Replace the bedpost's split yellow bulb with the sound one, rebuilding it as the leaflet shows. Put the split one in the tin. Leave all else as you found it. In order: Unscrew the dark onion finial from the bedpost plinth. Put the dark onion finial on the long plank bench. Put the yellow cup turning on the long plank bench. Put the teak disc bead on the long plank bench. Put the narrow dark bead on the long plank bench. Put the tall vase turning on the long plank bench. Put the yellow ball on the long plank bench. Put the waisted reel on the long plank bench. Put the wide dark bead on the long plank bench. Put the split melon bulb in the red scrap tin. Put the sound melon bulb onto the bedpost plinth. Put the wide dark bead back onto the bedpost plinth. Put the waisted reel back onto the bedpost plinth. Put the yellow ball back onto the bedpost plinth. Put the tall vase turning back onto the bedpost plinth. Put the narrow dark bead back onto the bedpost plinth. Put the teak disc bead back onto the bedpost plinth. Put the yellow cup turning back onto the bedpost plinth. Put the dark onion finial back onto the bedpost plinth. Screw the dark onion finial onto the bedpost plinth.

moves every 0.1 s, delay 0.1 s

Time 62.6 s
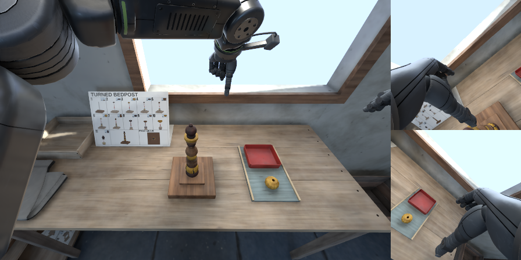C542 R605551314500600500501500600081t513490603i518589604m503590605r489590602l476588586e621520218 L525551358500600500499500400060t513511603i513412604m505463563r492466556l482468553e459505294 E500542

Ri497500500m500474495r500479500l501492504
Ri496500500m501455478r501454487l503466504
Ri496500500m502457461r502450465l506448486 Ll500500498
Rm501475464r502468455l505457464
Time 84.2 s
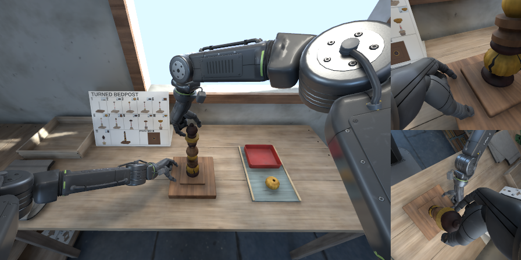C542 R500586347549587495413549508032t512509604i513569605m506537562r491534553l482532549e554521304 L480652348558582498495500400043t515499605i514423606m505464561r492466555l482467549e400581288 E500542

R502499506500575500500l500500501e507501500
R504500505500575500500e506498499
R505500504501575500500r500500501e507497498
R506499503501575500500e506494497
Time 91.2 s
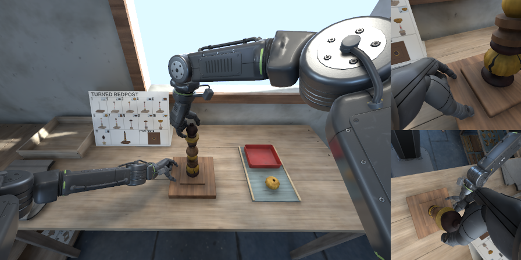C542 R500586347548587511415549479032t512509604i512569605m505536562r492533553l482534548e554521304 L480652348558582498495500400043t515499605i514423606m505464561r492466555l482467549e400581288 E500542

R501500505501575500500r500500501l500500501e507502501
R502500505501576500500r500501501l500500501e508501500
R503499505501576500500e507499499
R505499505501575501500r500501501e507496498
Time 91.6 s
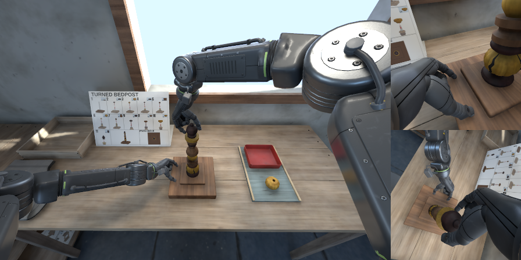C542 R500586348543587475424549543032t512509604i512570605m505536562r492533555l482533549e556521304 L480652348558582498495500400043t515499605i514423606m505464561r492466555l482467549e400581288 E500542

R506499504501575501500e506494497
R507500502501575500500e504492496
R507499501501576500500l500499501e501490495
R507499499500576500500e500491495
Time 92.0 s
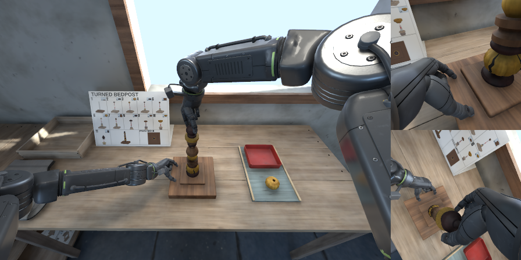C542 R500586348504587451493549587032t512509604i512570605m505536562r492534555l482533550e558518302 L480652348558582498495500400043t515499605i514423606m505464561r492466555l482467549e400581288 E500542

R507499498500575500500
R507500497500575500500
R506500496501575500500
R506500495501575499500e492492495
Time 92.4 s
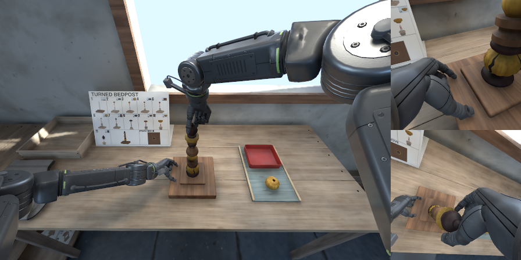C542 R501586348470587461554549569032t512509604i512570605m505536562r492534555l482532550e557514300 L480652348558582498495500400043t515499605i514423606m505464561r492466555l482467549e400581288 E500542

R505499494500575499500e489492495
R503499493500575500500e486492494
R502500493500572500500e483491494
R501500494500552500500
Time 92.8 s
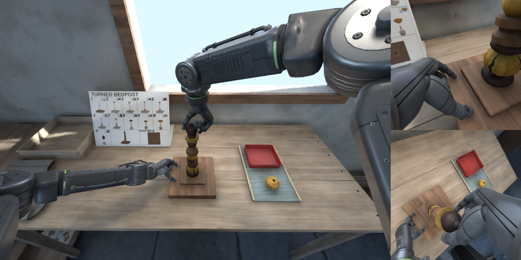C542 R501586347451587503587549495032t512509604i512570605m505536562r492534555l482532550e553511298 L480652348558582498495500400043t515499605i514423606m505464561r492466555l482467549e400581288 E500542

hold
hold
hold
hold
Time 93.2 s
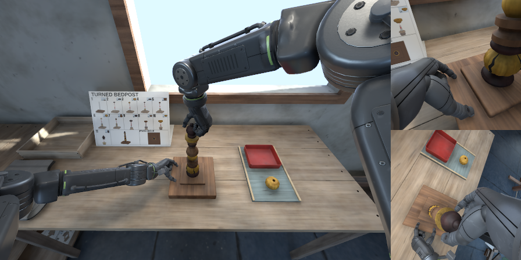C542 R501586347453587514583549474032t512509604i512570605m505536562r492534555l482532550e551510297 L480652348558582498495500400043t515499605i514423606m505464561r492466555l482467549e400581288 E500542

hold
R500498499t500506500i500494500
R500498500500500499500t500512500i500489500
Rt500512500i500488500
R501500500500496500500t500502500i500494500
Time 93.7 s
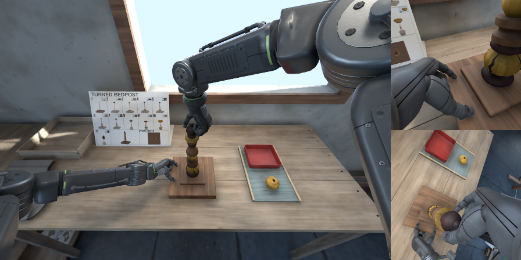C542 R501586347454588514584548474022t512514605i512562605m505536562r492534555l482532550e551510297 L480652348558582498495500400043t515499605i514423606m505464561r492466555l482467549e400581288 E500542

R502501501500477500500t501504499i501496499r500500499l501500499
R502501503500454500500t502510498i502490498m500500498r500500497l501500498
R501500505500436500500t501516496i502486496m501500497e514512508
R499500506500428500500t499516497l501500498e515513508
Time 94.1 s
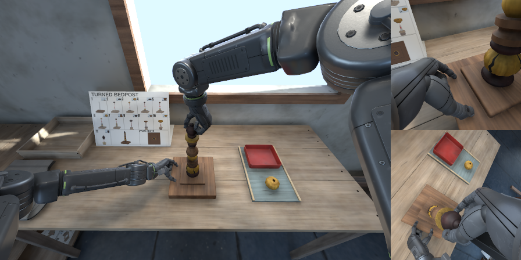C542 R501586348452588494587548509020t514515604i513560605m505536560r492534553l482532549e554512299 L480652348558582498495500400043t515499605i514423606m505464561r492466555l482467549e400581288 E500542

R498499505500426500500t499518496i502484496m500500497r500500498l501500498e514515509
R497500505500425500500r500500498e513517510
R496500504500425501500m500500497r500500498l500500498e511518510
R496500503500425501500r500500498l500500498e509520510
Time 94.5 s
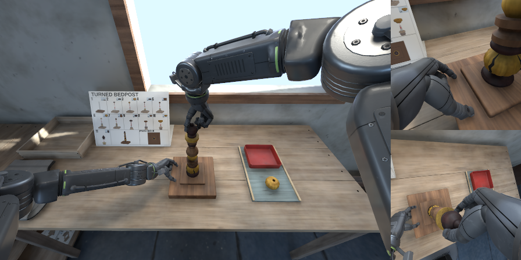C542 R501586348473587460551549571020t513516604i513560605m505536557r492534551l483533546e558517302 L480652348558582498495500400043t515499605i514423606m505464561r492466555l482467549e400581288 E500542

R495500501500425501500e507521510
R495500500500425500500m500500498r500500498l500501498e504521510
R495499499500425500500e502522510
R495499497500425500500e500521509
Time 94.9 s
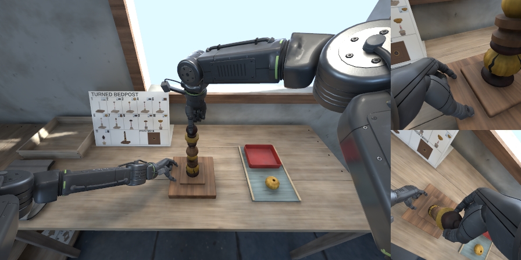C542 R500586348507587451488549586020t513515604i513560605m506536555r492534549l482533544e560523305 L480652348558582498495500400043t515499605i514423606m505464561r492466555l482467549e400581288 E500542

R495500496500425501500m500501499r499501499l500501499e499519507
R496500495500424501500e495512505
R497500494500424501500e493507503
R498499493500424500500e491502501
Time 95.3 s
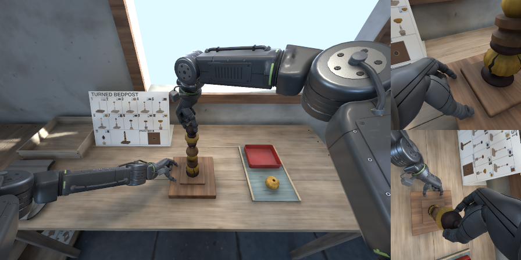C542 R499586348544587478422549539021t513515604i513560605m505537553r491534548l482534543e559528307 L480652348558582498495500400043t515499605i514423606m505464561r492466555l482467549e400581288 E500542

R500500493499425500500m500501499r500501499l500501499e491498499
R501500493499425500500e491495498
R502500493499425500500e492493497
R504500493499424500500e493492497
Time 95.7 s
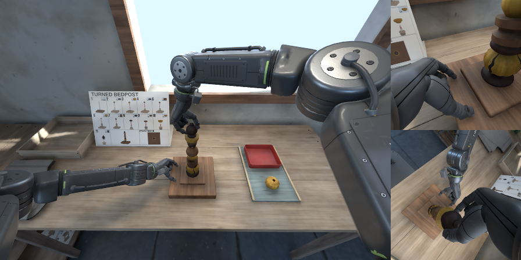C542 R499586347547587514416549476021t514515604i513560605m505538553r491535547l482535543e557526306 L480652348558582498495500400043t515499605i514423606m505464561r492466555l482467549e400581288 E500542

R505500494499424500500e494490496
R506499495499424500500e496491496
R507500496499425500500e497490495
R507500498500425499500e497488494
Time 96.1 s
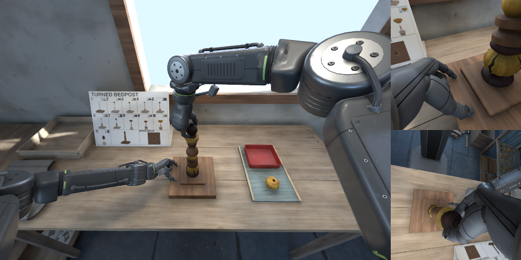C542 R500586347515587546473549417021t514515604i513560605m505538552r491535547l482535542e556523305 L480652348558582498495500400043t515499605i514423606m505464561r492466555l482467549e400581288 E500542

R507500499500425499500e499489495
R507500500500429499500e501491496
R505500500499448499500e501494497
hold
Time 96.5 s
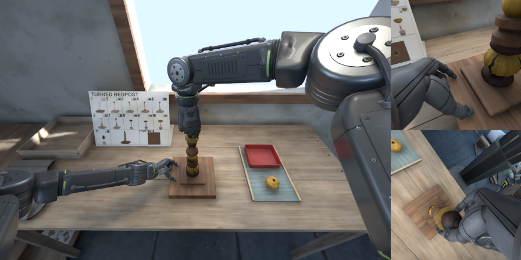C542 R501586347481587545534549420021t514515604i513560605m505538552r491535547l482535542e556519303 L480652348558582498495500400043t515499605i514423606m505464561r492466555l482467549e400581288 E500542

hold
hold
R501500499500499500500
hold
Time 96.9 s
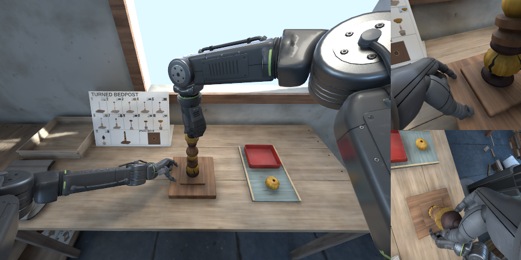C542 R501586347474588541547548426021t514515604i513560605m505538552r491535547l482535542e556519303 L480652348558582498495500400043t515499605i514423606m505464561r492466555l482467549e400581288 E500542

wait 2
R501499499t499509499i501492499
R501499499500504500500t500501500i500499500
R499499498500524500500t500499500i500501500e494498499
R497500497500547500500t500499500i500501500
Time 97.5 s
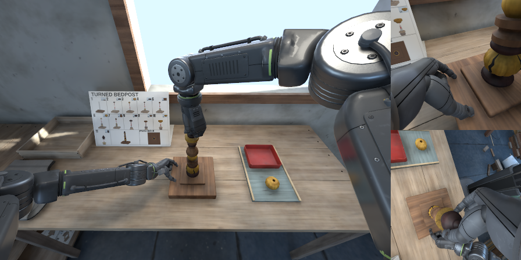C542 R501586347480588544536548420024t513514605i513562605m505538552r491535547l482535542e556519303 L480652348558582498495500400043t515499605i514423606m505464561r492466555l482467549e400581288 E500542

R495500498500564500500t500498500i500502500e486495497
R494500499500571500500t500498500i500502500e489500499
R494500500501574500500t500494500i500508500m500499504r500500502l500499503e493504501
R495500501501575500500t500496500i500507500m500498506r500499503e498508504
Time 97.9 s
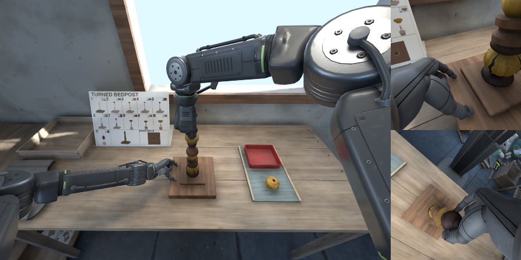C542 R500586347513587547477549416028t513511605i513565606m505538553r491535548l482535543e552518302 L480652348558582498495500400043t515499605i514423606m505464561r492466555l482467549e400581288 E500542

R495500502500575500500t500498500m500498506r500498504l501498505e501509504
R496500503500575501500i500501500m500500505r500499505l500500503e503509505
R498499505500575501500m500501504l500500502e505508504
R499499505501575501500r500501503l500500501e507507504
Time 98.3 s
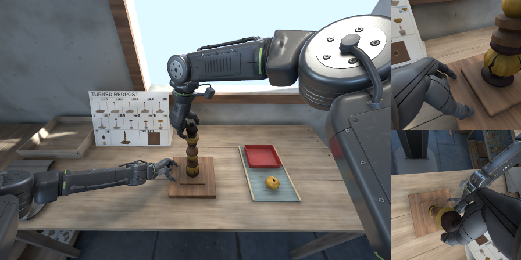C542 R499586347544587521421549462032t513509605i513570606m505536561r492534553l482534548e553520303 L480652348558582498495500400043t515499605i514423606m505464561r492466555l482467549e400581288 E500542

R500499505501575500500r500500502l500500501e506503502
R501500505501575500500m500500501l500500501e506501501
R502500505500575500500e506500500
R503500505501575501500e506498499
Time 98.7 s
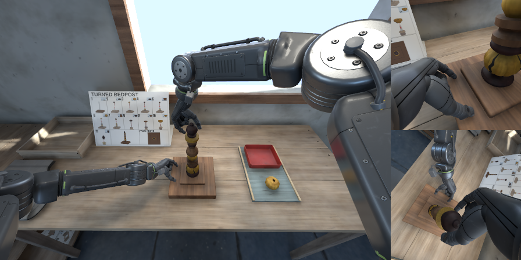C542 R499586348543587476424549543032t513509605i513570606m505537562r492534555l481534549e555521304 L480652348558582498495500400043t515499605i514423606m505464561r492466555l482467549e400581288 E500542

R505499505501575501500l501500501e506496498
R506499504501576501500e506494497
R507499502501576500500e504492496
R507500501501575500500l500499501e501490495
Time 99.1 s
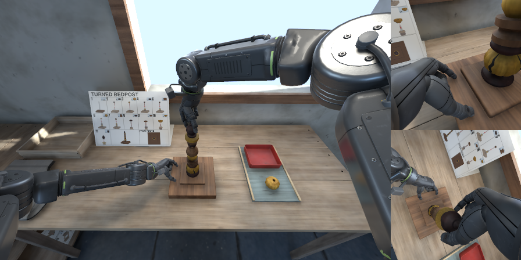C542 R500586348510587452484549586032t513509605i513570606m505537562r492534555l482534550e557519303 L480652348558582498495500400043t515499605i514423606m505464561r492466555l482467549e400581288 E500542

R507500499501575500500e500491495
R507499498501575500500e497490494
R507499497500575500500e494489493
R506499496500575500500e494492495
